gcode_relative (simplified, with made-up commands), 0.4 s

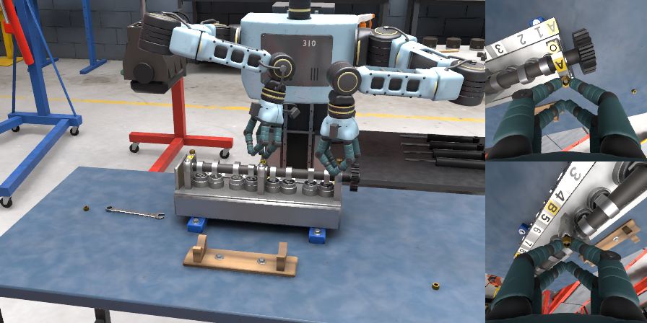R 333 -68 991, 19 -22 -96, 76 65 0, 8, tips 18 -11 130, 19 13 131, -19 6 128, -19 -6 128. L 388 132 986, 1 0 -100, 32 95 0, 7, tips 19 11 130, 19 -12 130, -19 -6 128, -19 5 128. Base. Camera 1542 127 1516, -89 -17 -41, -19 98 -1

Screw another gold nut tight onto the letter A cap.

T1 G91 G1 X-12.1 Y0.5 Z0.7 A-0.1 B0.0 C-46.1 S0.0
T2 G91 G1 X0.0 Y0.0 Z0.0 A0.0 B0.0 C0.0 S0.0
